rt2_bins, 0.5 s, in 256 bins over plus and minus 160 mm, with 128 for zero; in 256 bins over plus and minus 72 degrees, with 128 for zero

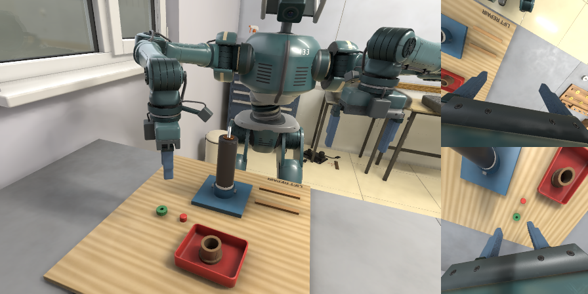R 567 -293 149, -1 0 -100, 93 37 -1, 52. L 510 132 230, 0 0 -100, 0 100 0, 110. Base. Camera 1045 -143 456, -89 -6 -45, -10 99 7

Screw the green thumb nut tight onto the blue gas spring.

0 134 118 71 128 128 163 134 128 128 128 128 128 128 0 128 128 128
